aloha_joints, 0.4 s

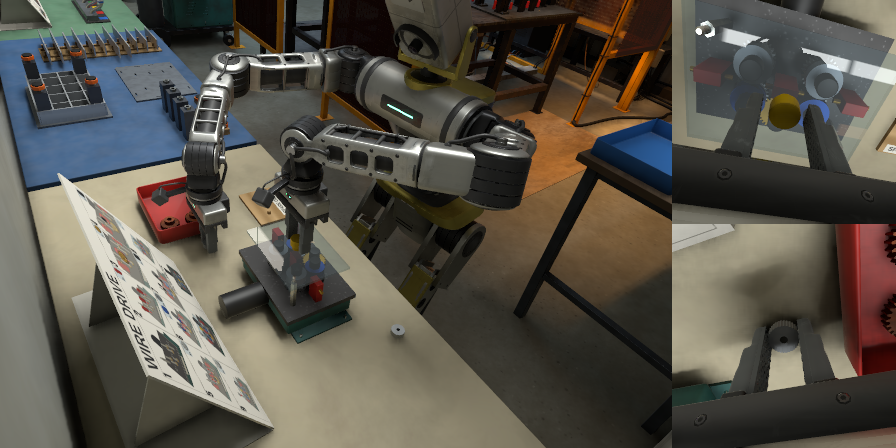R joints 90 26 -100 79 -88 80 -119, 515 -124 836, 0 0 -100, -15 -99 0, 25. L joints 110 26 -104 97 107 -83 60, 438 79 952, 0 0 -100, -14 -99 0, 38. Torso joints 346. Base. Camera 857 584 1517, -56 -55 -62, -75 65 10
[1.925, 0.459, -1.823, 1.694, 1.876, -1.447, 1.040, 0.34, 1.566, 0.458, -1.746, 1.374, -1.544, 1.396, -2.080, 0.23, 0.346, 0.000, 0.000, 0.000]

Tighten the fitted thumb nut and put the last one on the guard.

[1.983, 0.578, -1.800, 1.781, 1.906, -1.504, 1.016, 0.34, 1.643, 0.460, -1.704, 1.465, -1.499, 1.475, -2.097, 0.18, 0.347, 0.000, 0.000, 0.000]
